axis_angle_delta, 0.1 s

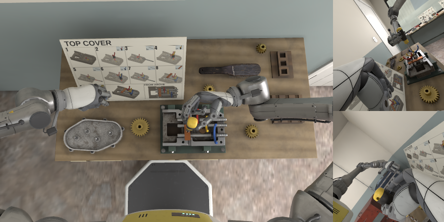R 377 -80 269, -83 56 0, 56 83 -1, 23, tips 16 33 133, 25 72 136, 7 72 137, -11 47 60. L 459 209 195, 7 -33 -94, -30 89 -34, 0, tips 22 -48 87, 19 -51 134, 6 -47 80, -11 -43 72. Base. Camera 273 -6 1051, 18 1 -98, -1 -100 -1

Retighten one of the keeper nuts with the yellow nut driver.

right position: -0.1 0.0 -0.1; rotation: 0.08 0.01 -1.00 6.0; gripper: 0.8; thumb: 0.4 3.6 -1.6; index: -0.2 -2.5 -0.9; middle: -0.1 -2.3 -1.2; ring: 0.0 0.0 0.0
left position: 0.0 0.0 0.0; thumb: 0.0 0.0 0.1; index: 0.0 0.0 0.0; middle: 0.0 0.0 0.0; ring: 0.0 0.0 0.0
base: 0.0 0.0 0.0
